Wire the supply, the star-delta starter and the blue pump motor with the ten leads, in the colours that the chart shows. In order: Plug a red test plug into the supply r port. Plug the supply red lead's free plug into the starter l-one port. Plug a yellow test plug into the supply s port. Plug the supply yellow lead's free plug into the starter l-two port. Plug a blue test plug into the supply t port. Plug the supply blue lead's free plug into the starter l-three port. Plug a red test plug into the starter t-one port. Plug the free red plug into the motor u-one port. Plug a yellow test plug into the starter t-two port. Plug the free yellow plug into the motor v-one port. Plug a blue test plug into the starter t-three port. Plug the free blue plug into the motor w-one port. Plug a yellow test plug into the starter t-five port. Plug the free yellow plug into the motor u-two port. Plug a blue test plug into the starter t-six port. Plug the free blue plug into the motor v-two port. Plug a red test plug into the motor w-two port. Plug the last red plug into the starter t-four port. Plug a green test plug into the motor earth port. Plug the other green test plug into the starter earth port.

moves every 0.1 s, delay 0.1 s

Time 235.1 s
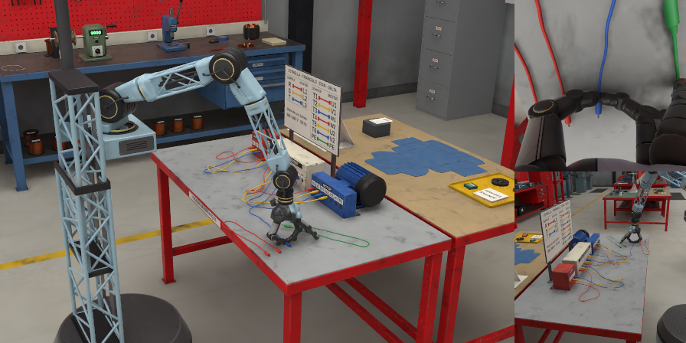C522 R529798815502600502589497546000t500485657i530620660m500508659r470620661e476627828

R499483500t500503499i500492506m500495498r500492506
R499476500i500493505m500496498r500493505
R501477500r500496503
R500484500t500503499m500495497r500499501
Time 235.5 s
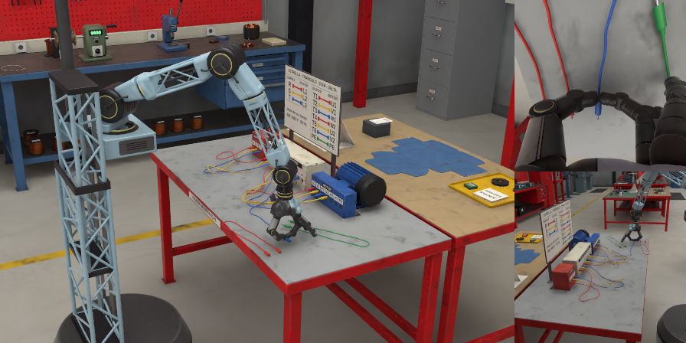C522 R529792815502600502589497546000t500486657i530611667m500507660r470610668e474621828

R500492500
R500497500t500504498i500498501m500493496r500498501
Rt500505498i500497502m500492496r500499501
Ri500496502m500491495r500498501
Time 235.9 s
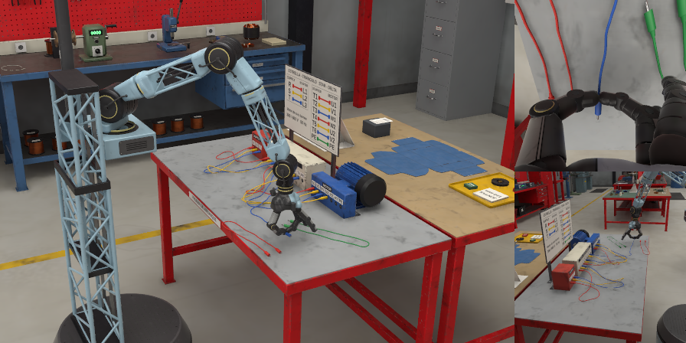C522 R529787815502600502589497546000t500486657i530608669m500507660r470608670e472618828

R500499501t500506497i500495503r500497501
R498495506500497499500i500495503m500490494r500498501
R496489513501492499500t500507496i500495503m500489493r500495502
R491482527502484498500i500495503m500488493r500493504
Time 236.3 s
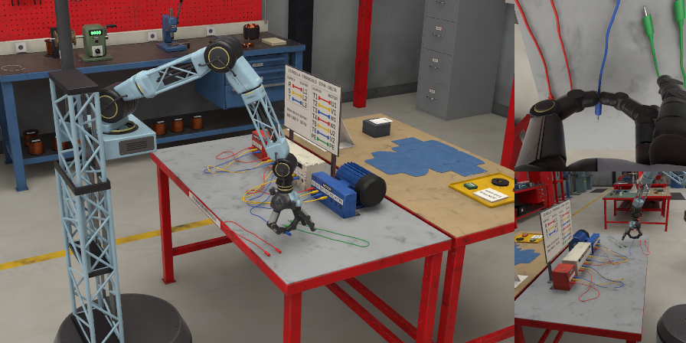C522 R528786816503600502587497549000t500487658i530603672m500507660r470606671e472617829

R487479540504476497500t500508496i500495502m500487492
R484482551505472496500r500494503
R482488557505470496500i500497501r500496502
R486493561506468497500i500498501m500486492r500496501
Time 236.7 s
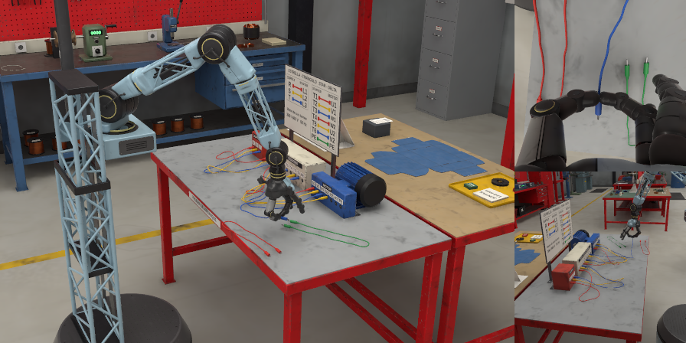C522 R523778835506599509564489576000t500487658i530597675m500507660r470598675e467608828

R494494561507465498500
R511496556508463499500e505517486
R529498550509462500500
R544501539508464501500
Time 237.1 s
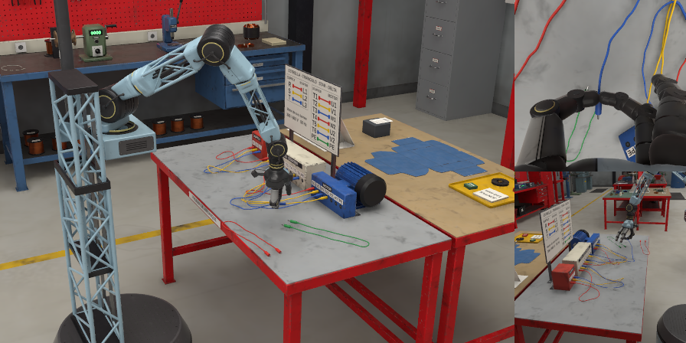C522 R523776860501598520517480596000t500487658i530595676m500507661r470595676e466608825

R553502527507468501500
R553504521506473502500
R550507518505477502500
R547510518504480501500
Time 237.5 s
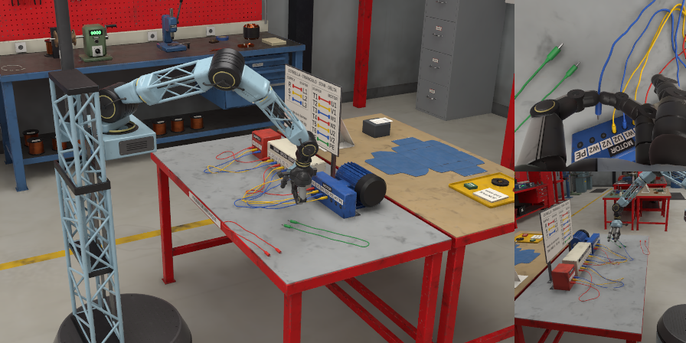C522 R545777872487595527473470592000t500487658i530595676m500507661r470595676e475629821

R543516519503485501500
R539522519502490501500
R531521516501495500500
R522515511500498499500
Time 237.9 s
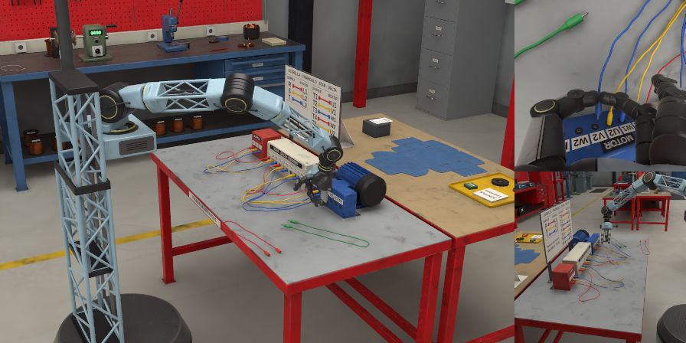C522 R562784879479594528456465583000t500487658i530595676m500507661r470595676e484653830

R512507506
hold
hold
hold
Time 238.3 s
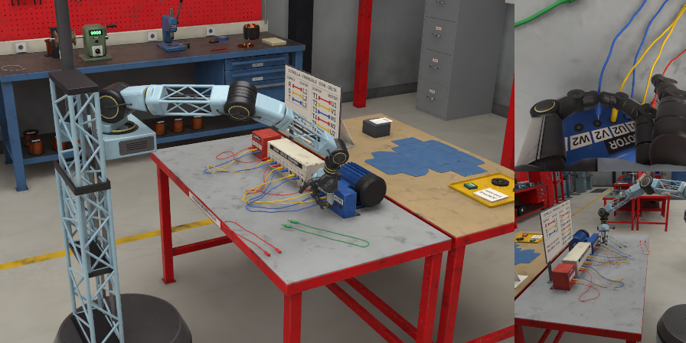C522 R567787882479594528454466582000t500487658i530595676m500507661r470595676e487662836

hold
hold
R502500501
R504500502
R505501503
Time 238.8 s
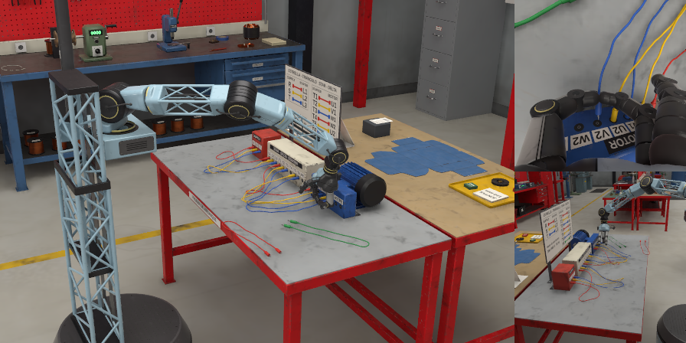C522 R567787882480594528455466582000t500487658i530595676m500507661r470595676e487661836

R505502503
R504502503
R504502503
R504502503
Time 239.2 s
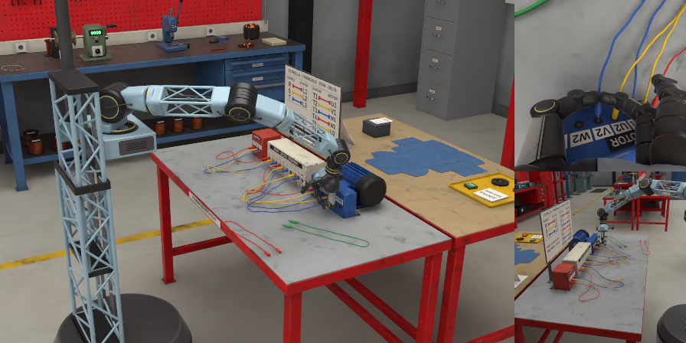C522 R569787883479594528455466582000t500487658i530595676m500507661r470595676e487664839

R504502503
R504499503501499497500
R503497502503498494500
R503494501505498492500
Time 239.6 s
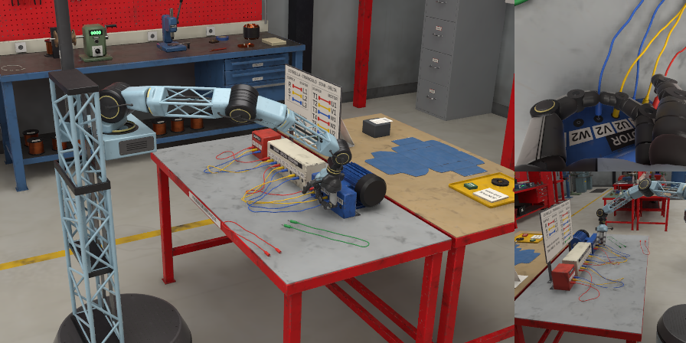C522 R571788884480594528454466582000t500487658i530595676m500507661r470595676e488665840

R503494502505497492500
R503494502504497494500t500509495i500499500m500486491r500500501
R502497502
hold
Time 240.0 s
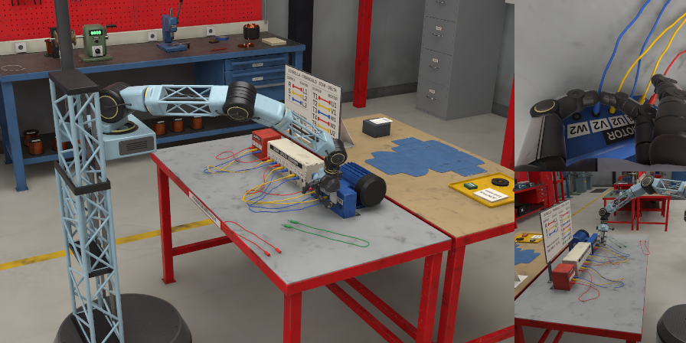C522 R571787884488594533447466578000t500486659i530595676m500507661r470595676e486661833

R502498502501500499500
hold
hold
hold
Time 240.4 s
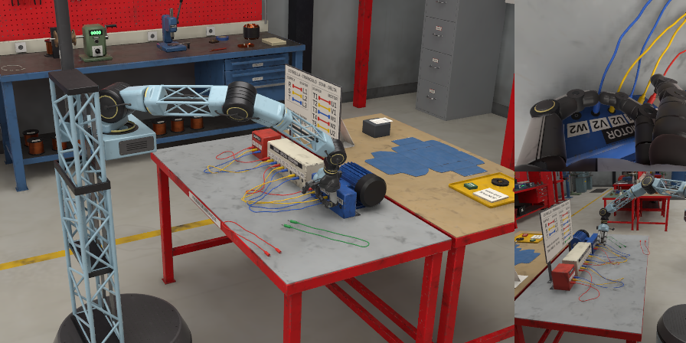C522 R572787884489593534447466578000t500486659i530594676m500507661r470595676e486661832

R503498502
R504498502
R505498503
R507497504
R508497505
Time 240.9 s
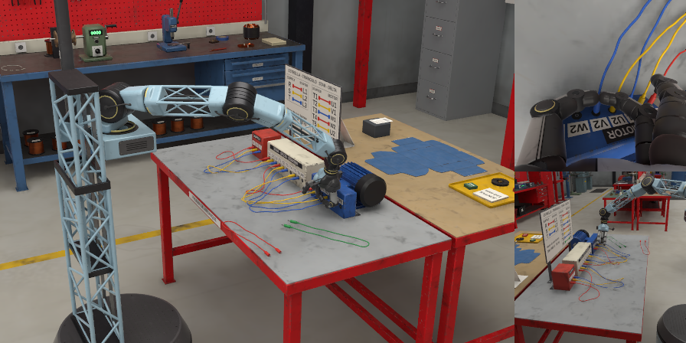C522 R572787884489593534447466578000t500486659i530594676m500507661r470595677e486662833

R509498505
R507498504
R505498503
R503498502
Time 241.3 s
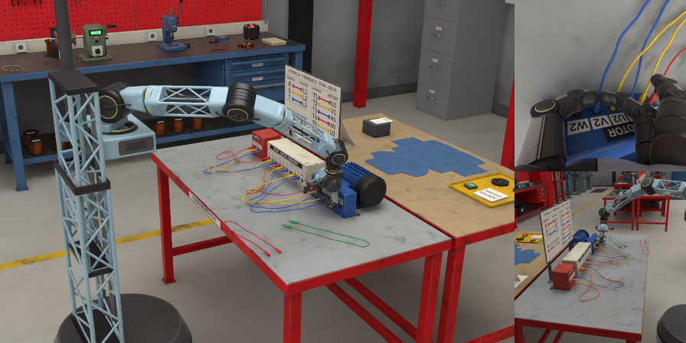C522 R573787885489593534447466578000t500486659i530594676m500507661r470595677e486663834

R502497501
hold
R502498501
hold
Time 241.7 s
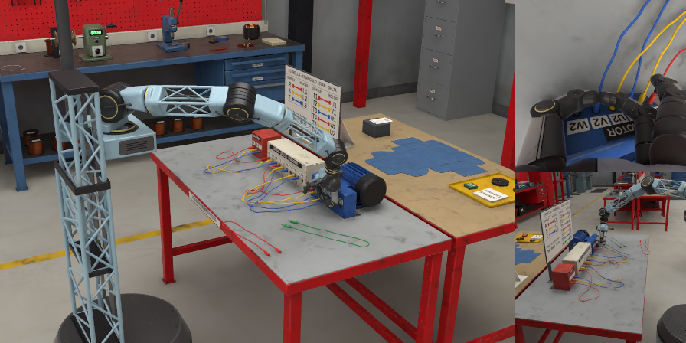C522 R573786885489593534447466578000t500486659i530594676m500507661r470595677e486662834

hold
R500500500500500500500
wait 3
Ri500502500m500487491r500501499
Rt500503496i500511495m500495495r500511494
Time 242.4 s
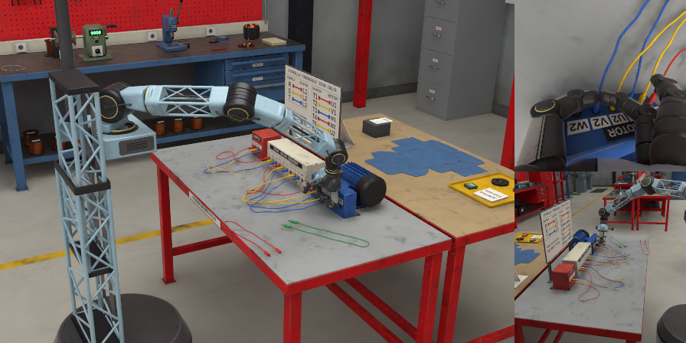C522 R573787885489593534447466578000t500486659i530594676m500507661r470595677e486662834

Rt500495498i500518490m500507498r500517491
Rt500491499i500525484m500513499r500522487
Rt500491500m500514501r500518488
Rt500492500i500513490m500509501r500511491
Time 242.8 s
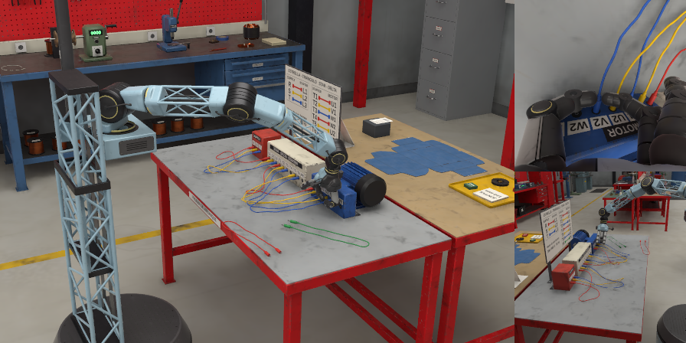C522 R573786885489593534447466578010t500481658i530617664m500515659r470615666e486662834

Rt500497500r500506495
Rr500505496
R500496499
R501488496r500504496
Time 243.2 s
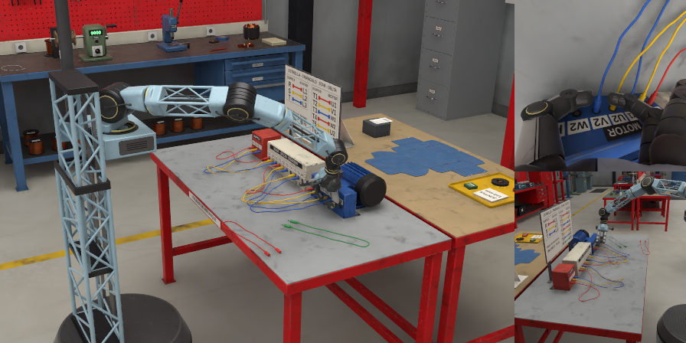C522 R573786885489593534447466578021t500477657i530624657m500521660r470622660e486662834

R497481488500503499500
R488479475499510499500
R477482463498516500500m500499500r500504496
R468490455497523501500r500503497
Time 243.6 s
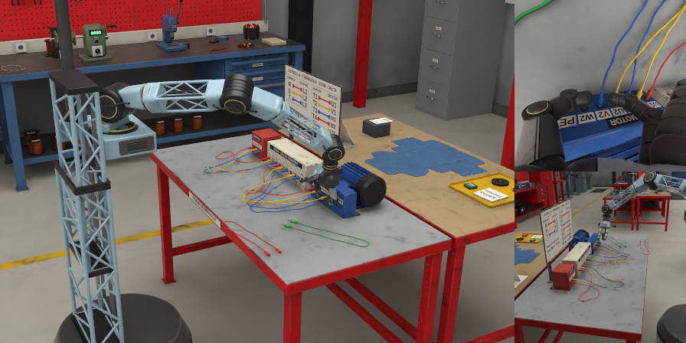C522 R570779877494594533455467583021t500477658i530625657m500521660r470621660e483653828

R463496451496527501500
R461498449496528501500
R461498448496528501500
R461499448497528502500r500503497
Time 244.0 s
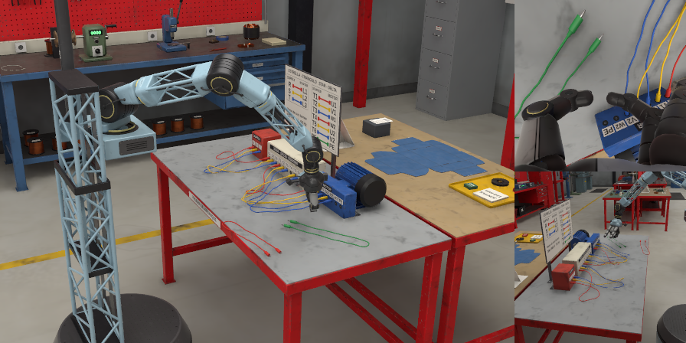C522 R554778856505596528491472596020t500477658i530625657m500520660r470620661e474632816

R462498449497528503500
R462499449497528503500
R463499450497528504500r500503497
R462499450497528504500
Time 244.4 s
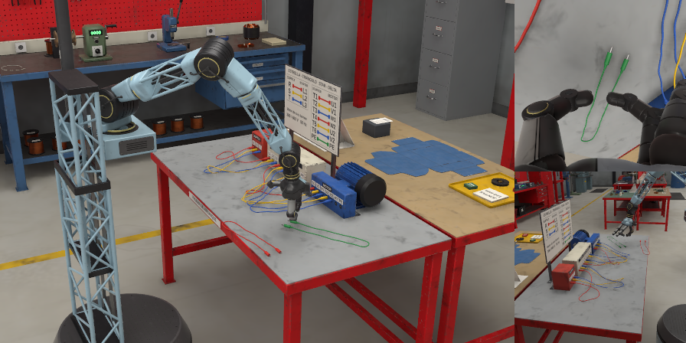C522 R538777834513597520533477591020t500477658i530625657m500520660r470619662e464617811

R463499450497528504500r500503497
R463499449497528504500r500507494
R464501450498528505500r500507494
R465504452499527505500r500508493
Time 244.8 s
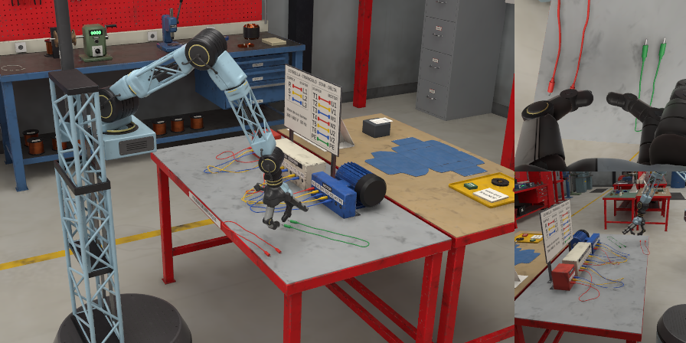C522 R522777812514598511570482570020t500477658i530625657m500520660r470620661e458608809

R469507459499523504500r500503497
R478507471499516503500
R487506483499510502500
R496503493
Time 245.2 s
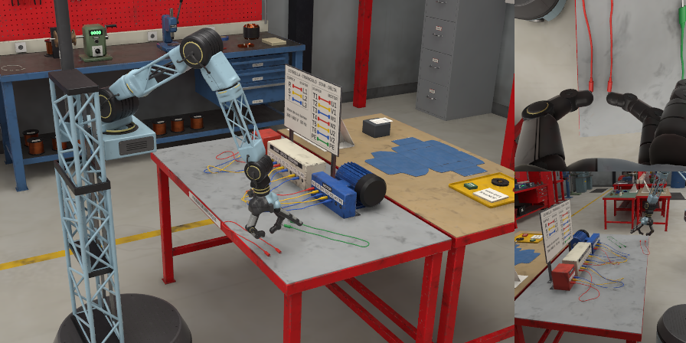C522 R510780797512599507588486545020t500477658i530625657m500520660r470624657e454607805

hold
hold
R499506501499499501500
R498514502498499503500
